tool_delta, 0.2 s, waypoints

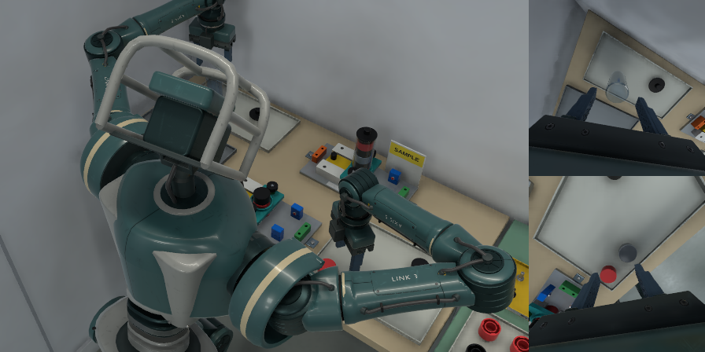R 187 1106 825, 0 100 -1, 32 -1 -95, 62. L -124 1039 1402, -1 100 1, 94 2 -35, 70. Base. Camera 1192, 1 72 69, 100 -1 0

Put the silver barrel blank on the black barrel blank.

R512526517500499499500 L500500500 B500500500
